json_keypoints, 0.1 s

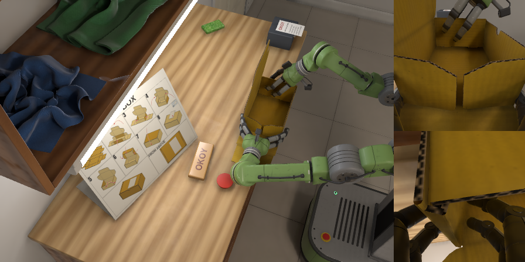R 586 -89 903, 59 9 -80, 1 99 12, 22, tips 18 -22 145, 18 16 144, -18 17 143, -18 -18 144. L 561 97 890, 1 -98 -18, -100 -1 0, 126, tips 18 85 138, 18 -83 141, -18 -79 142, -18 80 142. Base. Camera 472 967 1999, 22 -55 -81, -92 -38 0
{"right": {"points": [515.1, -100.2, 999.8, 585.3, -110.0, 900.7, 585.8, -68.3, 905.8], "thumb": [18.2, -21.7, 144.7], "index": [18.4, 16.3, 144.0], "middle": [-18.4, 17.2, 143.4], "ring": [-18.4, -18.5, 144.4]}, "left": {"points": [559.4, 215.4, 911.1, 487.9, 96.5, 889.4, 633.9, 98.3, 889.7], "thumb": [18.3, 84.9, 137.8], "index": [18.4, -83.5, 141.2], "middle": [-18.4, -78.7, 142.5], "ring": [-18.4, 80.4, 141.9]}, "base": [0.0, 0.0, 0.000]}

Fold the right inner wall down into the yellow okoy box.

{"right": {"points": [510.3, -98.6, 992.9, 588.4, -102.6, 901.3, 588.7, -81.6, 903.0], "thumb": [18.2, -10.7, 142.7], "index": [18.4, 5.3, 141.0], "middle": [-18.4, 9.2, 141.4], "ring": [-18.4, -4.5, 140.4]}, "left": {"points": [560.4, 214.1, 910.3, 487.5, 96.0, 888.8, 633.6, 96.1, 889.1], "thumb": [18.3, 84.0, 137.6], "index": [18.4, -81.3, 142.7], "middle": [-18.4, -61.3, 148.4], "ring": [-18.4, 61.9, 148.5]}}
